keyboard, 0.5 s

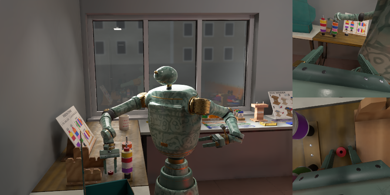R -213 588 1191, 7 94 -35, -98 0 -22, 44. L 337 476 1322, -99 15 2, 2 4 100, 110. Base. Camera 1419, 0 14 99, 100 2 0

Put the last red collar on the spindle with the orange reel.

R> x21
